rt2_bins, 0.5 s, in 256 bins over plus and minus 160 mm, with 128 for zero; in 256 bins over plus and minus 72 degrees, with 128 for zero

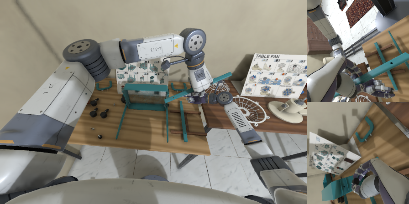R 604 -144 157, 1 100 0, 71 -1 -71, 14, tips 15 32 124, 24 61 125, 6 61 125, -10 43 56, -22 42 51. L 505 -158 290, 51 -22 -83, 82 43 39, 16, tips 15 -29 124, 24 -59 126, 6 -61 125, -10 -43 56, -22 -42 51. Base. Head 5 49. Camera 128 6 618, 65 5 -76, 8 -100 0

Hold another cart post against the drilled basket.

0 128 128 128 128 128 128 254 128 128 128 128 128 128 128 128 128 128 128 128 128 128 128 129 137 122 135 115 97 251 128 128 128 128 128 128 128 128 128 128 128 128 128 128 128 128 128 128 128 128
